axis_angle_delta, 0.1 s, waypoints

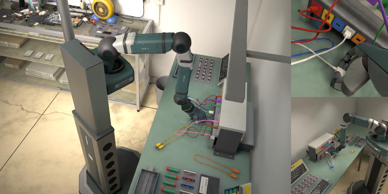R 422 -330 -2, 13 9 -99, 54 -84 0, 5, tips 18 32 107, 18 59 109, 7 44 66. Base. Camera -527 -981 1255, 46 56 -69, 77 -63 0

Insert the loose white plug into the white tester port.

position: 0.5 2.0 0.0; rotation: 0.25 0.43 0.87 0.2; gripper: 0.0; thumb: 0.0 0.7 -0.4; index: 0.1 -0.8 -0.4; middle: 0.0 0.1 -0.3
base: 0.0 0.0 0.0
